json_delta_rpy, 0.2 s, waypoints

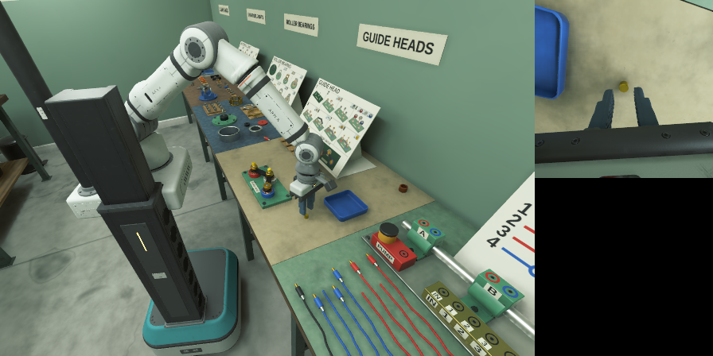R -185 -542 42, 0 1 -100, -62 79 0, 26. Base. Camera -805 -400 637, 80 -3 -59, -8 -99 -6

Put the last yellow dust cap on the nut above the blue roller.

{"arm": {"position": {"x": 0.0, "y": 0.0, "z": -20.0}, "rotation": {"roll": -0.1, "pitch": 0.3, "yaw": -0.2}}}
